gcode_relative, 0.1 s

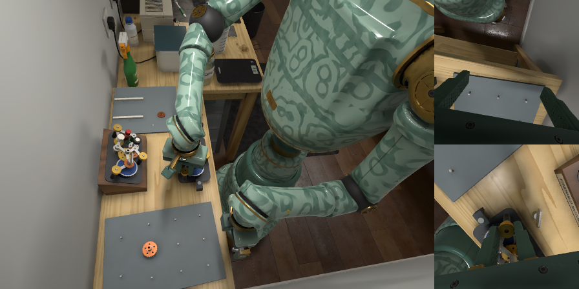R 393 76 82, 1 1 -100, 91 -42 0, 23. L 298 278 92, 0 1 -100, 9 100 1, 110. Base. Camera 449 394 731, -22 -50 -84, -97 23 12

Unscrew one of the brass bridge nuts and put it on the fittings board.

T1 G91 G1 X-0.2 Y-0.1 Z10.1 A0.0 B0.0 C0.0 S12.7
